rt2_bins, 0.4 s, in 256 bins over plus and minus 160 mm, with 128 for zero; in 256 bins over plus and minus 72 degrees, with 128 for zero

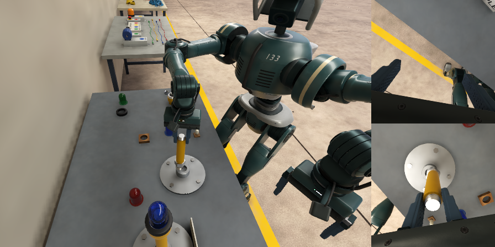R 502 53 206, 0 -1 -100, 77 -64 1, 30. L 415 425 244, 0 0 -100, 0 -100 0, 110. Base. Camera 770 424 684, -45 -60 -66, -82 57 4

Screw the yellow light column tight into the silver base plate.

0 127 133 129 128 128 130 207 128 128 128 128 128 128 0 128 128 128
